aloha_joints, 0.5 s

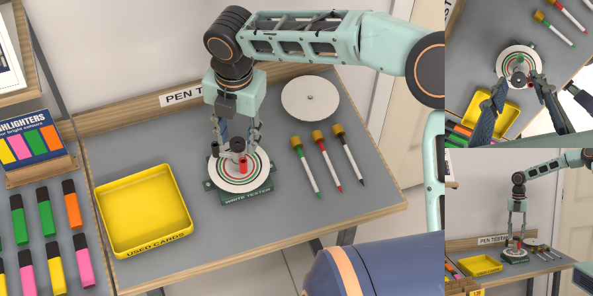R joints 17 46 54 90 -39 65 82, 543 169 138, 0 0 -100, -59 -81 0, 47. Torso joints 310. Base. Camera -150 302 1159, 55 -8 -83, -23 -97 -6
[0.293, 0.796, 0.936, 1.567, -0.687, 1.133, 1.432, 0.34, 0.310, 0.000, 0.000, 0.000]

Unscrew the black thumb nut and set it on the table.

[0.287, 0.803, 0.927, 1.572, -0.692, 1.120, 1.436, 0.13, 0.310, 0.000, 0.000, 0.000]
